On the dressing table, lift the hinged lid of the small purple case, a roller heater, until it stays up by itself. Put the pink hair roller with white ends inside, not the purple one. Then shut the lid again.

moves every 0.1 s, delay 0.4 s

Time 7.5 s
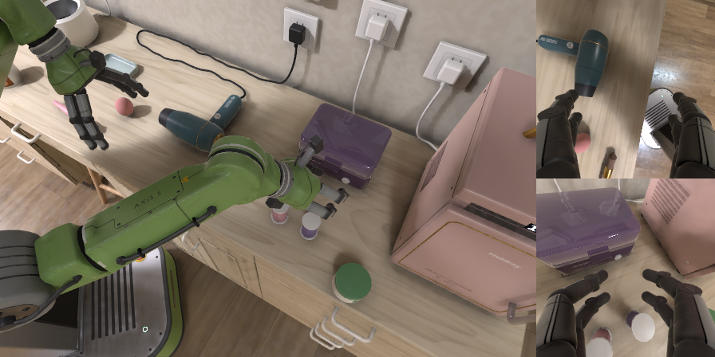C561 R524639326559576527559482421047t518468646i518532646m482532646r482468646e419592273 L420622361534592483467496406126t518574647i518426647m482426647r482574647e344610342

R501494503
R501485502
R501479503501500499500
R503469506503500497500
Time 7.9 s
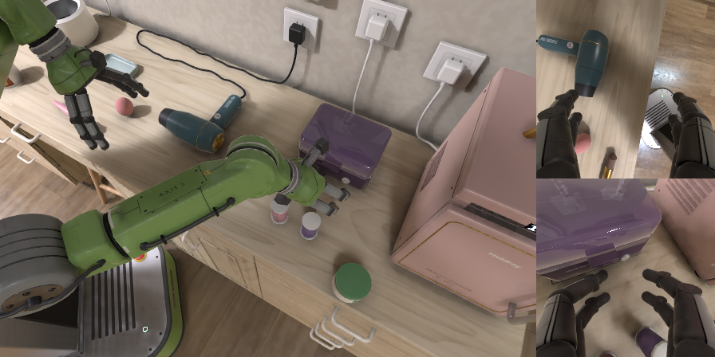C561 R527648331557578525559482421047t518468646i518532646m482532646r482468646e424592277 L420623361534592483467495406126t518574647i518426647m482426647r482574647e344610342

R505463509504500496500
R507461514504500497500
R510464518503500497500
R512467522503500497500
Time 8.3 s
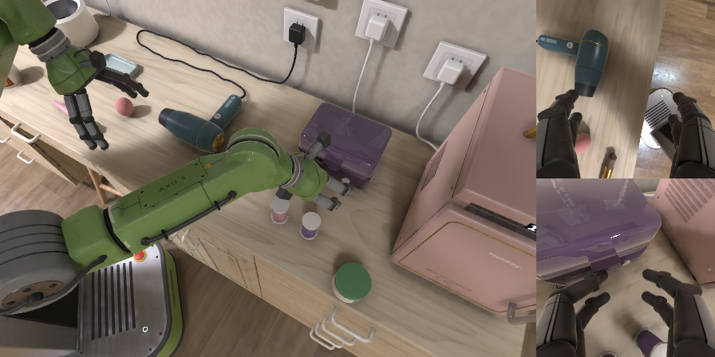C561 R528644332558577526559482421047t518469646i518532646m482532646r482468646e425590278 L420622361534592483467495406126t518574647i518426647m482426647r482574647e344610342

R513470524503500497500
R514472527504500497500
R514476528504500496500t501498501
R514481528503500496500
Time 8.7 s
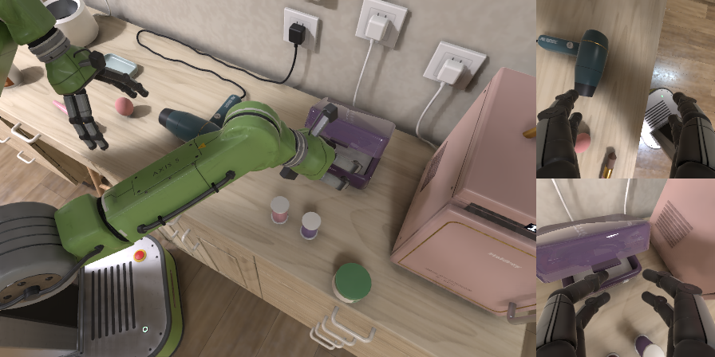C561 R531629337562573530558483420046t518469646i518532646m482532646r482468646e426587280 L420622361534592483467495406126t518574647i518426647m482426647r482574647e344610342

R513486526503500497500
R511491522
R508494517502500498500
R504497509
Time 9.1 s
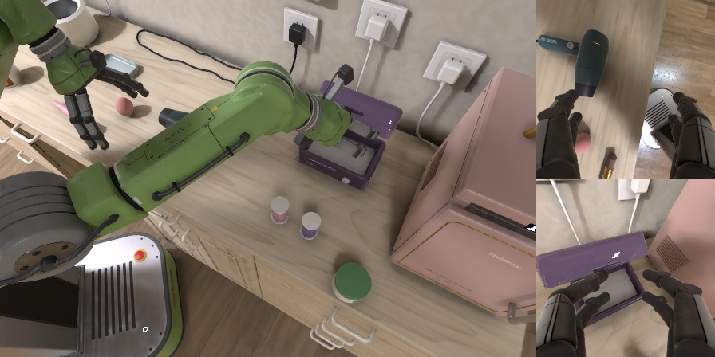C561 R538618349565569533558484420047t518469647i518532646m482532646r482468646e433580286 L420623361534592483467495406126t518574647i518426647m482426647r482574647e344610342

hold
Rt499500499
R499499498
hold
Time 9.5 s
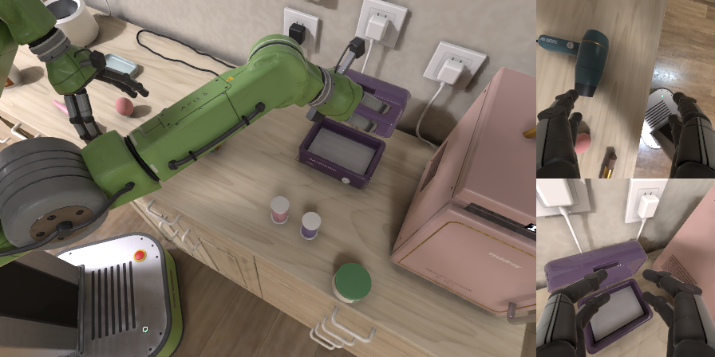C561 R543614358567566535557485419048t519468647i518532646m482532646r482468646e438573292 L420623361534592483467495406126t518574647i518426647m482426647r482574647e344610342

Rt500501500
R499500498
hold
R500499498
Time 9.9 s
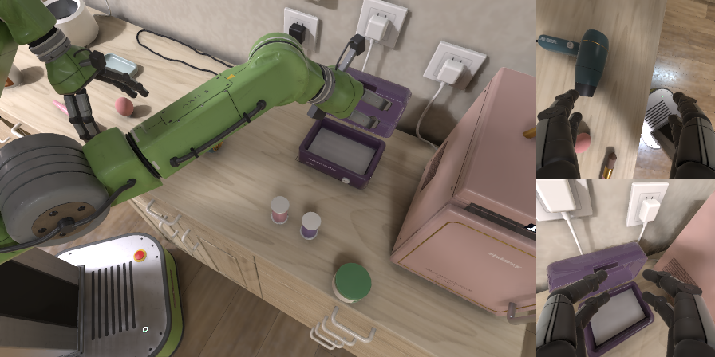C561 R544613359567565535557485419048t518468646i518532646m482532646r482468646e438573293 L420623361534592483467495406126t518574647i518426647m482426647r482574647e344610342

hold
hold
hold
R494499491
R488499482500500501500
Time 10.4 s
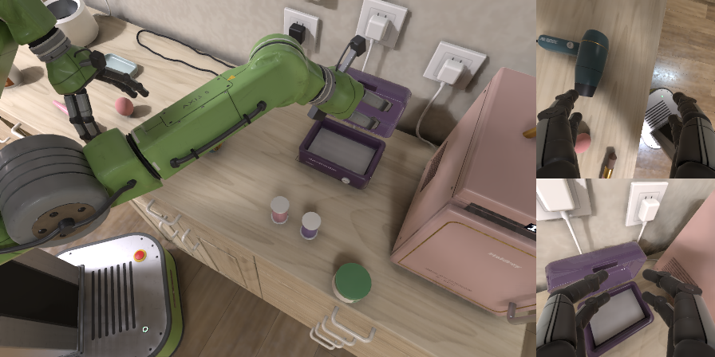C561 R544613359567565535557485419047t518469646i518532646m482532646r482468646e438573292 L420623361534592483467495406126t518574647i518426647m482426647r482574647e344610342

R480501471499500502500
R472501465499501503500
R464504463500502505500e470519474
R460506466501502506500
R458508468501503507500
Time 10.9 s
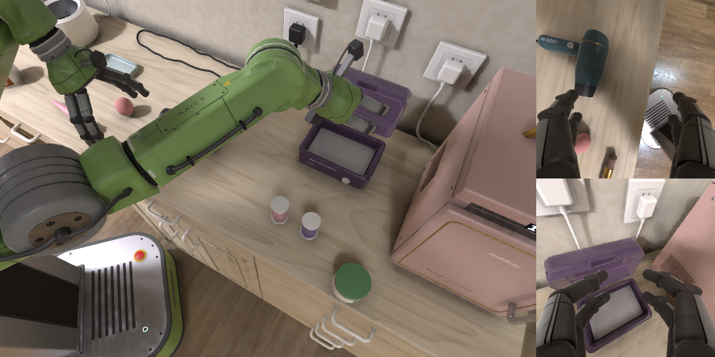C561 R542614355567566535557485419047t518469646i518532646m482532646r482468646e436576290 L420623361534592483467495406126t518574647i518426647m482426647r482574647e344610342

R458508468501503507500
R458507467501503507500
R459508467501503507500
R461510469502503506500
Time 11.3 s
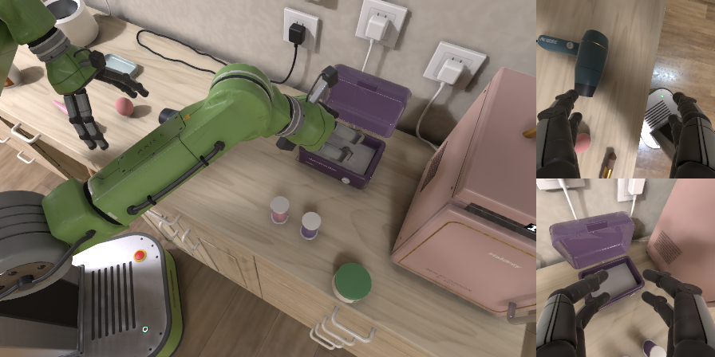C561 R528615341564569534556488418047t518469646i518532646m482532646r482468646e423585279 L420622361534592483467495406126t518574647i518426647m482426647r482574647e344610342

R465513472502502505500
R473521476501501504500
R481529479500501503500
R489528484
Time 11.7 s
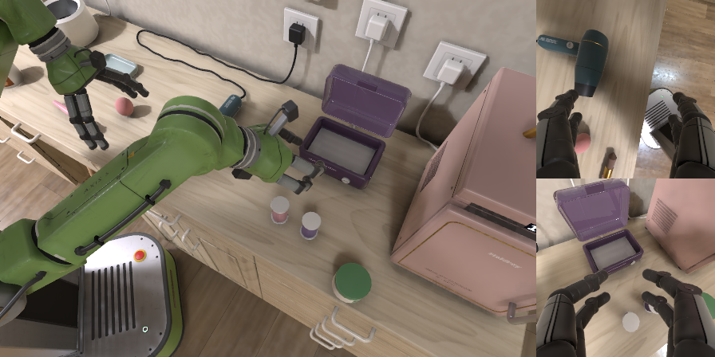C561 R510619328559574533553495416047t518469646i518532646m482532646r482468646e409591269 L420623361534592483467495406126t518574647i518426647m482426647r482574647e344610342

R493522489
R497511494
R497505497
hold
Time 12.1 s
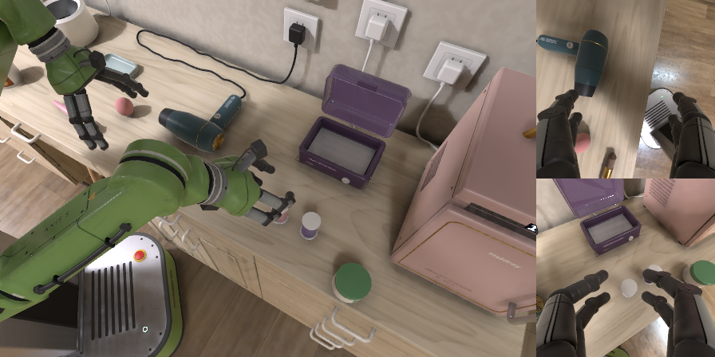C561 R498627318555576533552500414047t518469646i518532646m482532646r482468646e397596261 L420622361534592483467495406126t518574647i518426647m482426647r482574647e344610342

R499499500
hold
hold
R500499501
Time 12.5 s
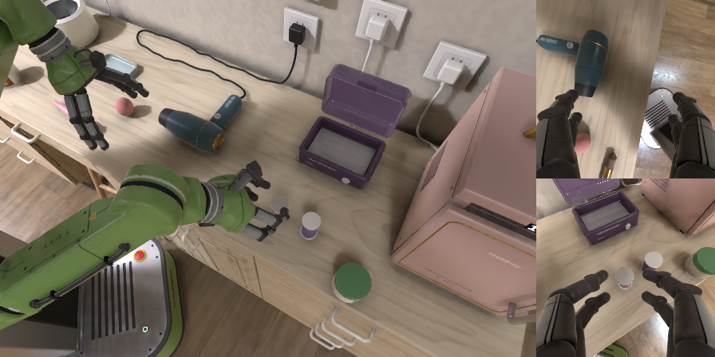C561 R496633315555577533551500414047t518469646i518532646m482532646r482468646e394598259 L420623361534592483467495406126t518574647i518426647m482426647r482574647e344610342

hold
hold
hold
R500508501
R501518502
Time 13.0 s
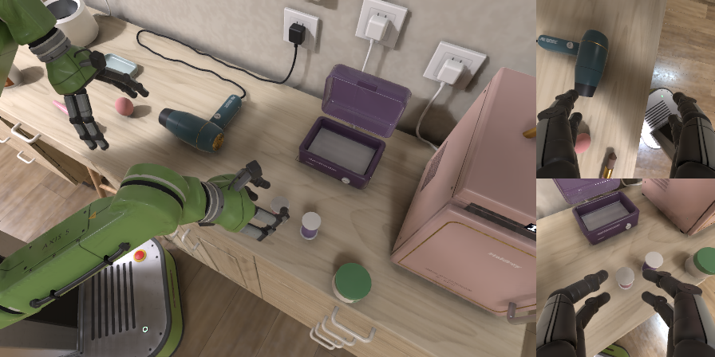C561 R496633316555577533551500414047t518469646i518532646m482532646r482468646e394598260 L420622361534592483467495406126t518574647i518426647m482426647r482574647e344610342

R503526503
R504528503
R504526503
R503520503
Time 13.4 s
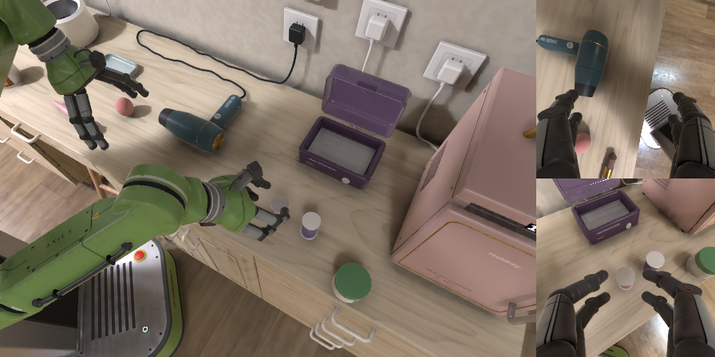C561 R497636316555577533551500414047t518469646i518532646m482532646r482468646e395598260 L420622361534592483467495406126t518574647i518426647m482426647r482574647e344610342

R502511501
hold
hold
Rt500502500i500498500m500498500r500502500
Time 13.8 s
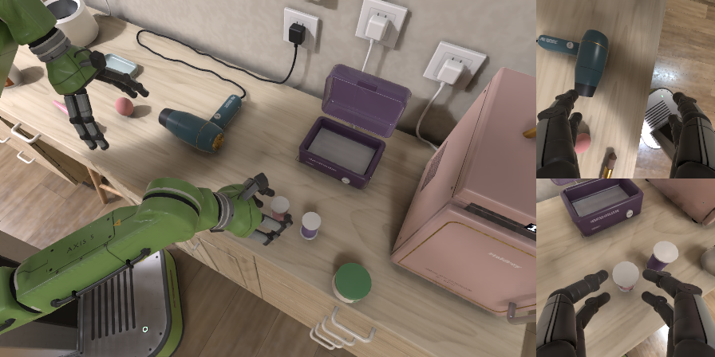C561 R499647318555577533551500414047t518469646i518532646m482532646r482468646e396601261 L420623361534592483467495406126t518574647i518426647m482426647r482574647e344610342

R499499500t500508500i500492500m500492500r500508500
Rt500512500i500489500m500489500r500511500
Rt500505500i500496500m500496500r500504500
Rt500502499i500495499m500496499r500504499
Rt500505498i500489497m500493498r500507498
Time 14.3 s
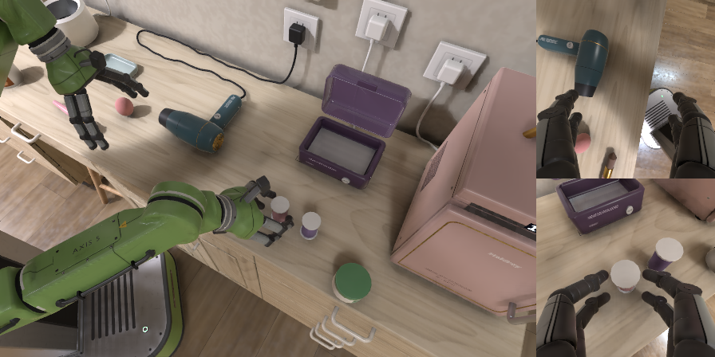C561 R499649318555577533551500414045t518470646i518531646m482531646r482469646e397601261 L420622361534592483467495406126t518574647i518426647m482426647r482574647e344610342

Rt500508497i500486496m500490497r500510497
Ri500488496
Rt500511497i500486496m500492498r500508498
Rm500495499r500505499
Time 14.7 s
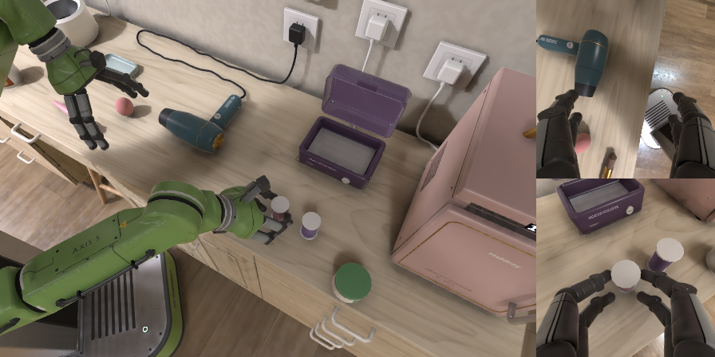C561 R499649318555577533551500414035t518475647i518526646m482523646r482477646e397601261 L420623361534592483467495406126t518574647i518426647m482426647r482574647e344610342

hold
R499498500m500499500r500501500
R499491500
R499482499
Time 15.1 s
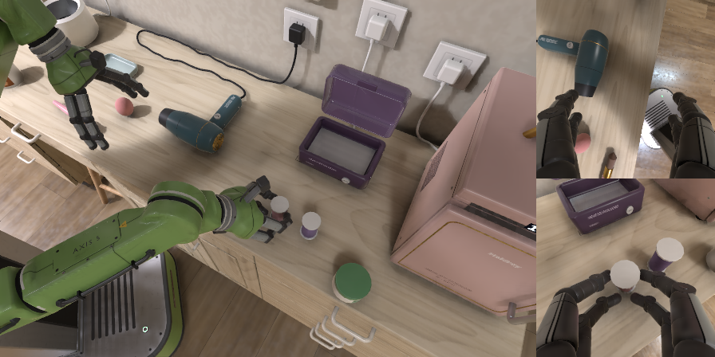C561 R499649318555577533551500414033t518476646i518524646m482513643r482487643e397601261 L420623361534592483467495406126t518574647i518426647m482426647r482574647e344610342

R499470499
R500461500
R501459502
R504463505e509487506
